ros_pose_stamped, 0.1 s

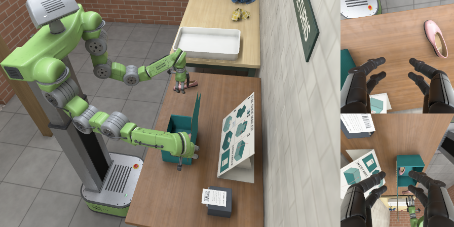R 636 -240 298, 0 47 -88, -100 0 0, 49, tips 18 -33 147, 18 33 147, -18 33 147, -18 -33 147. L 510 344 154, 6 5 -100, 15 99 6, 51, tips 18 33 146, 18 -34 147, -18 -34 146, -18 34 147. Base. Camera 779 -924 1305, -19 66 -73, 97 22 -6
right_pose: {position: {x: 0.6360, y: -0.2401, z: 0.2979}, orientation: {x: -0.688, y: 0.684, z: 0.170, w: 0.172}}
right_gripper: {position: 0.0494}
right_thumb: {thumb_x: 0.0184, thumb_y: -0.0327, thumb_z: 0.1465}
right_index: {index_x: 0.0184, index_y: 0.0326, index_z: 0.1468}
right_middle: {middle_x: -0.0184, middle_y: 0.0326, middle_z: 0.1468}
right_ring: {ring_x: -0.0184, ring_y: -0.0326, ring_z: 0.1468}
left_pose: {position: {x: 0.5102, y: 0.3436, z: 0.1536}, orientation: {x: 0.077, y: 0.996, z: 0.027, w: 0.029}}
left_gripper: {position: 0.0514}
left_thumb: {thumb_x: 0.0184, thumb_y: 0.0334, thumb_z: 0.1463}
left_index: {index_x: 0.0184, index_y: -0.0340, index_z: 0.1469}
left_middle: {middle_x: -0.0184, middle_y: -0.0338, middle_z: 0.1463}
left_ring: {ring_x: -0.0184, ring_y: 0.0342, ring_z: 0.1466}
base: {forward: 0.0000, left: 0.0000, turn_left: 0.000}

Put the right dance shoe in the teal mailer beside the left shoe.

right_pose: {position: {x: 0.6357, y: -0.2401, z: 0.2972}, orientation: {x: -0.687, y: 0.685, z: 0.171, w: 0.171}}
right_gripper: {position: 0.0497}
right_index: {index_x: 0.0184, index_y: 0.0329, index_z: 0.1468}
right_middle: {middle_x: -0.0184, middle_y: 0.0329, middle_z: 0.1468}
right_ring: {ring_x: -0.0184, ring_y: -0.0330, ring_z: 0.1468}
left_pose: {position: {x: 0.5084, y: 0.3986, z: 0.1489}, orientation: {x: -0.037, y: 0.999, z: 0.021, w: 0.023}}
left_gripper: {position: 0.0513}
left_thumb: {thumb_x: 0.0184, thumb_y: 0.0340, thumb_z: 0.1455}
left_index: {index_x: 0.0184, index_y: -0.0339, index_z: 0.1470}
left_middle: {middle_x: -0.0184, middle_y: -0.0334, middle_z: 0.1464}
left_ring: {ring_x: -0.0184, ring_y: 0.0343, ring_z: 0.1465}
